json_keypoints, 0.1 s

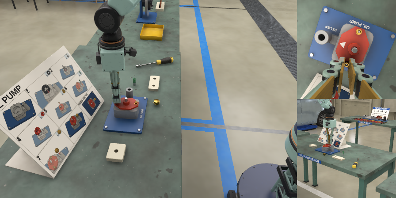R 915 -19 91, 1 0 -100, -22 98 -1, 9. Camera 714 712 691, 7 -77 -63, -99 -10 2
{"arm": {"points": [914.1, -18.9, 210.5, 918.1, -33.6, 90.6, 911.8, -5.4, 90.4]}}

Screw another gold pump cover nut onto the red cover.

{"arm": {"points": [914.4, -18.7, 210.5, 913.6, -29.5, 90.6, 916.3, -9.4, 90.5]}}
